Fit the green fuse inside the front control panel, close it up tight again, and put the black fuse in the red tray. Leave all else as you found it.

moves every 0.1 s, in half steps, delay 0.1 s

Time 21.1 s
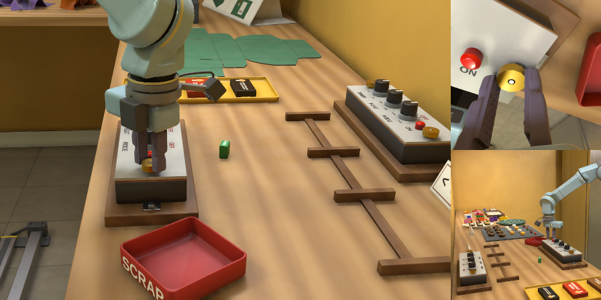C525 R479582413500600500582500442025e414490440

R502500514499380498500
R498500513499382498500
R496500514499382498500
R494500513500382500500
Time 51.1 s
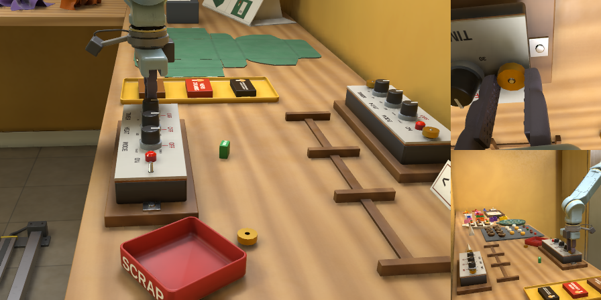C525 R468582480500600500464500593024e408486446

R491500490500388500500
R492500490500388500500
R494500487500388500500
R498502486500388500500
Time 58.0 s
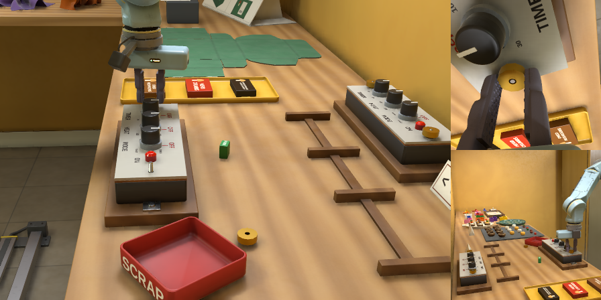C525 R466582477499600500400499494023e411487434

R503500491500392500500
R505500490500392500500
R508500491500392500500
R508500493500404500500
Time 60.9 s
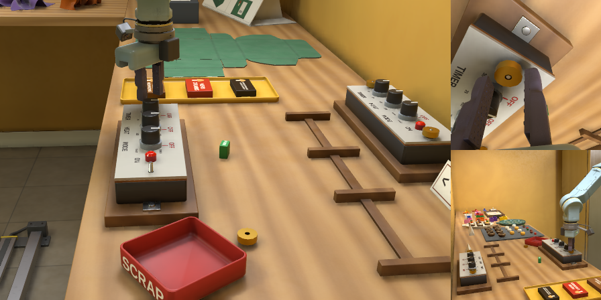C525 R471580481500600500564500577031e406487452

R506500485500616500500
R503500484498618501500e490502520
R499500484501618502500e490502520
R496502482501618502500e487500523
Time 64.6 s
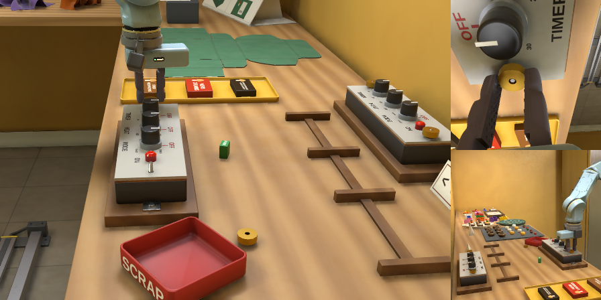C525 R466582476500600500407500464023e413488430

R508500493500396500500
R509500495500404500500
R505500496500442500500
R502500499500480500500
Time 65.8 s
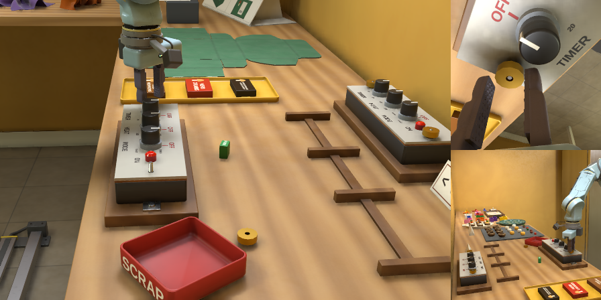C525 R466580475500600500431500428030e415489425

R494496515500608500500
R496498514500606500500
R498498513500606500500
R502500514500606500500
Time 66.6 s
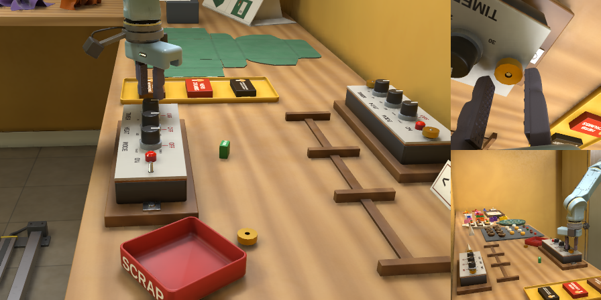C525 R466580480500600500433500574030e409486440

R513500506501612502500
R515500501501612502500
R516500499500618500500
R513500496500616500500
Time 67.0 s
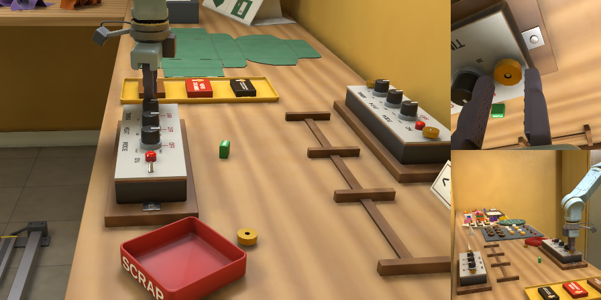C525 R469580481500600500513500599030e408486447

R512500492501618502500
R511500490501618502500
R509500489500618500500
R506500485500616500500
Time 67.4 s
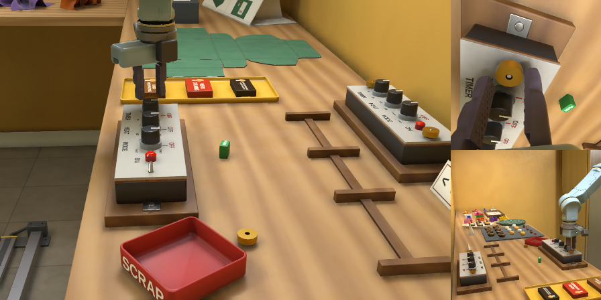C525 R472580480500600500586500552030e406487453

R503500484501616502500e494502519
R499500484501618502500e491500518
R496502482501618502500
R493506485501618502500
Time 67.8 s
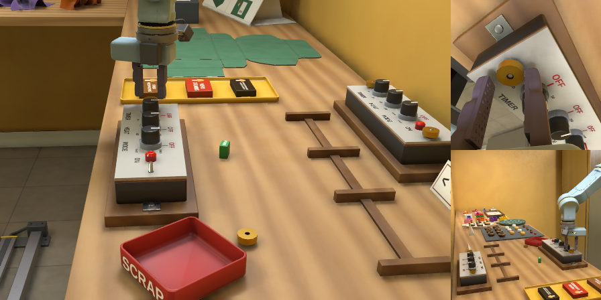C525 R472580476500600500594500467030e404487458

R492510488499610503500
R494510494498570501500
R497506499
hold
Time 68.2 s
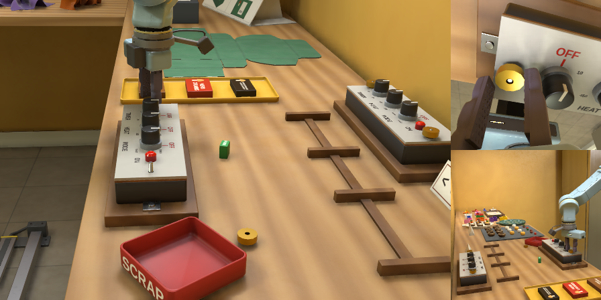C525 R471581474500600500555500417030e402488464

R500502500
R500500500500500500500
R500500500
R500500500500500500487
R499500503
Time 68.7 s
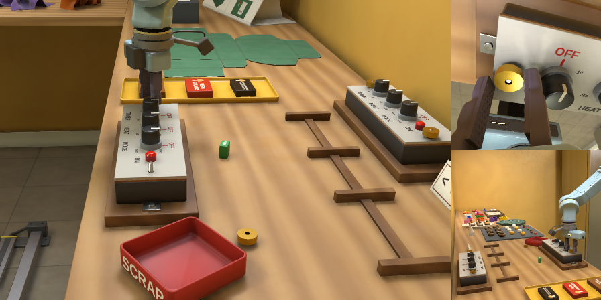C525 R471581474500600500555500417030e402488464

R497500505500492500500
R502500506499450498500
R507500508502406499500
R506500511500386500500
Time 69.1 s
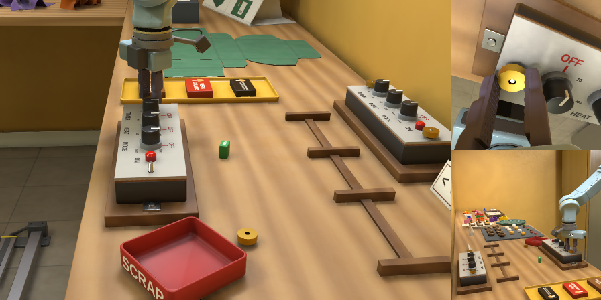C525 R471581475500600500575500433024e402488463

R504500511499382498490
R502500512499382498500
R499500511500382500500
R497500511502382499500
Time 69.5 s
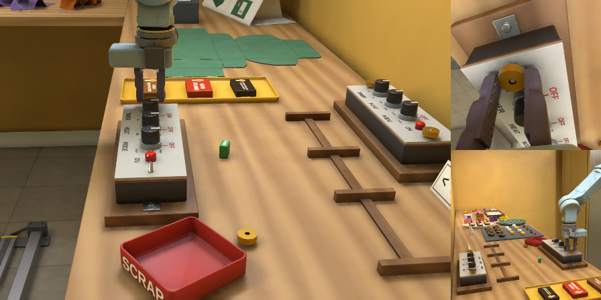C525 R472582478500600500599501516024e405487457

R495500510502382499500
R492500509499382498500
R492500507499382498500
R489500504501382497500e509498463
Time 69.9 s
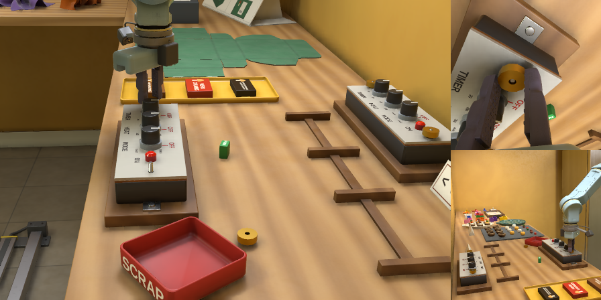C525 R470581480500600500549501587024e407487451

R490500501502384499500
R489500499500384500500
R491500497500386500500
R490500495502388499500
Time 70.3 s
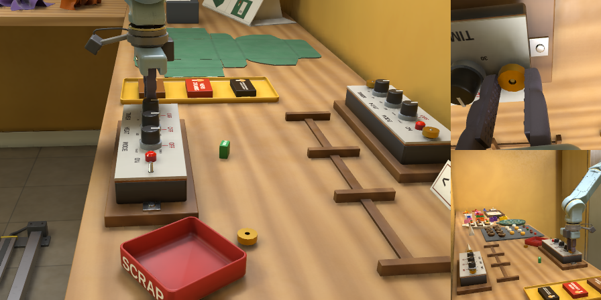C525 R468581480499600500465500594024e409487443

R492500494501386497500
R493500492499388498500
R495500491500388500500
R499500490500390500500
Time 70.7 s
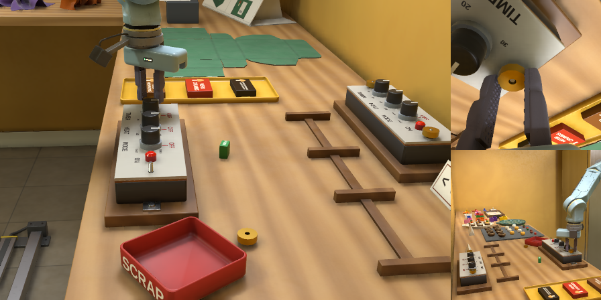C525 R466581478500600500406500535024e410487437

R499500490500392500500
R501500491500392500500
R503500491500392500500e519514462
R506502492500392500500
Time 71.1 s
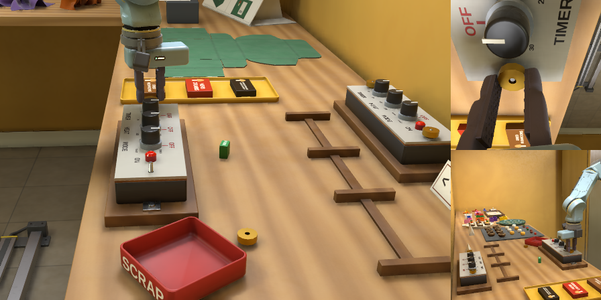C525 R466581476500600500411500455023e413488430

R508502493500394500500
R509502495500402500500
R505502496501442502500
R502502499501480502500
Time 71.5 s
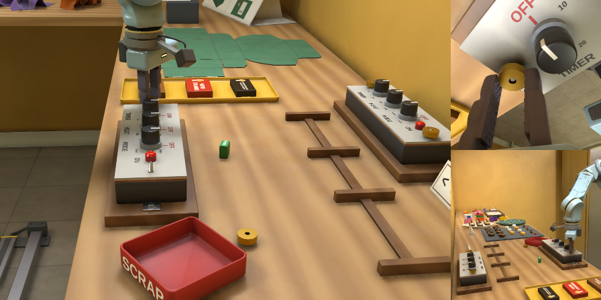C525 R468581475500600500464500407023e417491423

hold
R500502500500500500500
R500502500500500500510
R499500496500500500507
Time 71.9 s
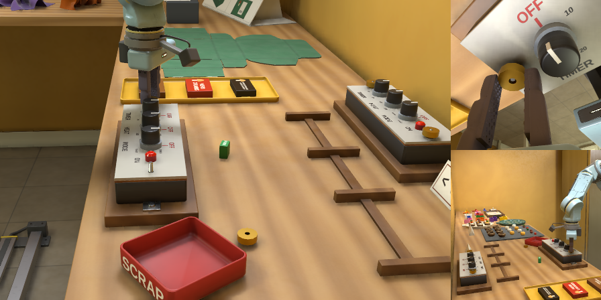C525 R468581475500600500467500406023e417492422

R499500496500508500500
R494494500500546500500
R489490506500586500500
R489490510500604500500
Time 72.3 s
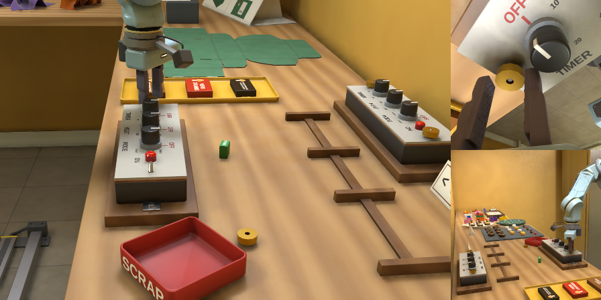C525 R467581474500600500446500416030e416491423

R492494513500606500500
R494496515500608500500
R496498514500606500500
R498500513500608500500
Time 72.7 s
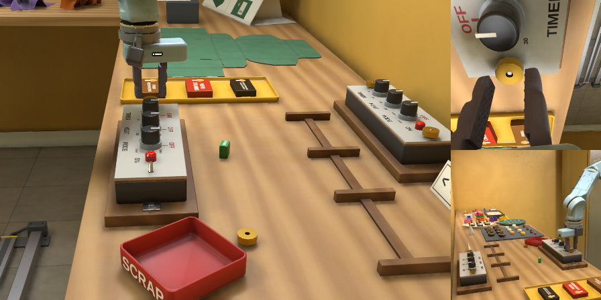C525 R465579477500600500402500481030e412487430

R502500514500608500500
R504498513500608500500
R508500512500610500500
R509500510500610500500e499502528
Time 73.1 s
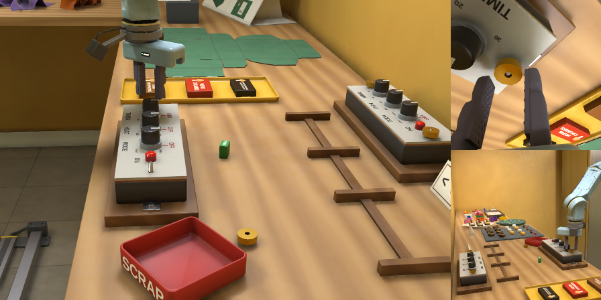C525 R466579480500600500419500559030e409486437

R513500508501612502500
R515500506501612502500
R514500504498616501500
R515500499498616501500
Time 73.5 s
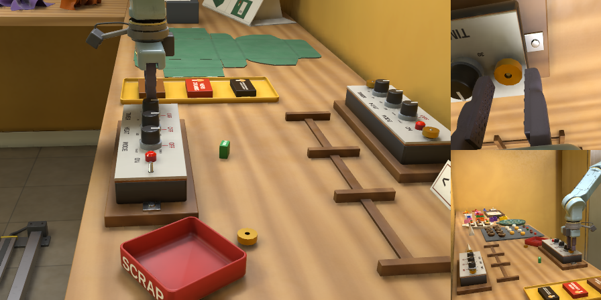C525 R468579481500600500491500600030e408486444

R515500495500618500500
R514500491501616502500
R510500491501616502500
R509500489500620500500
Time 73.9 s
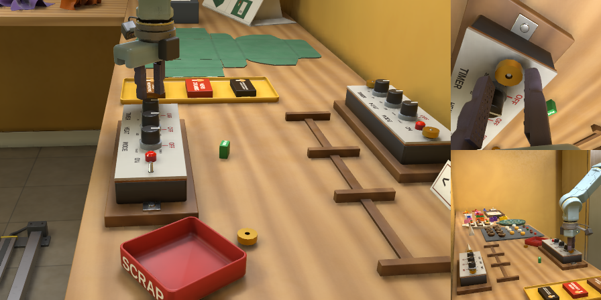C525 R472579480499600500571500570030e407487450

R506500485500618500500
R503500484500618500500
R499500484501618502500
R495502485501616502500
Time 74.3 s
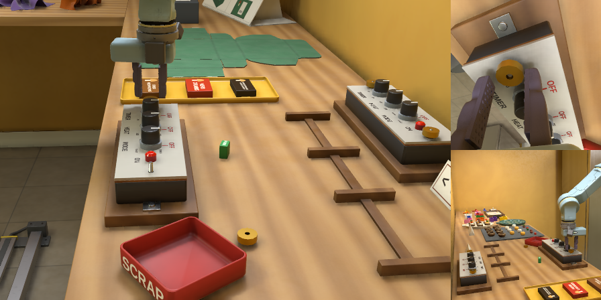C525 R473579477500600500599500488030e405487456

R492506484500618500500
R492510488500610500500e488502523
R494508494500566500500
R499508496500526500500
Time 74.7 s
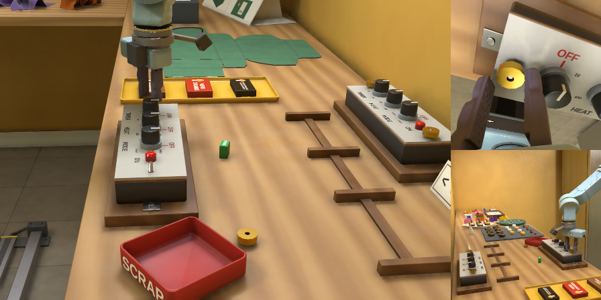C525 R471581474500600500559500419030e402487462

hold
hold
hold
R499500503500498500487
R497500505500490500500
